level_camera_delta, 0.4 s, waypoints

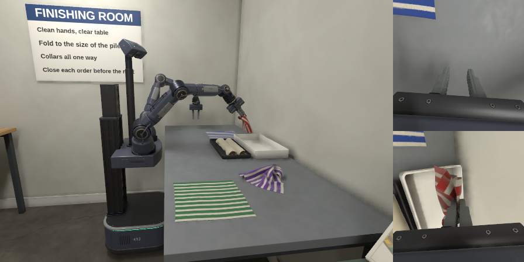R 323 210 1399, 67 74 10, 73 -68 11, 3. L -2 299 1824, 0 100 0, -99 0 -15, 32. Base. Camera 401, 0 22 97, 100 -1 0

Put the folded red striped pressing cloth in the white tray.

R567538490501500495502 B500500500
